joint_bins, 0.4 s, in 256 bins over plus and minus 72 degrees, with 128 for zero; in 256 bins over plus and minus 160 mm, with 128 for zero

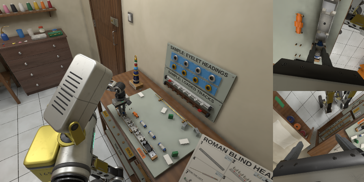R joints 145 73 -102 122 -53 115 -124, 270 -300 315, 0 0 -100, 0 100 0, 110. L joints 107 111 -111 139 -98 91 -35, 227 384 67, 0 0 -100, -90 -43 0, 21. Torso joints 353. Base. Camera 259 -367 862, 8 77 -64, 99 -11 -1

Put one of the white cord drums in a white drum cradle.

128 128 128 128 128 128 128 255 126 127 126 127 126 125 129 76 128 128 128 128
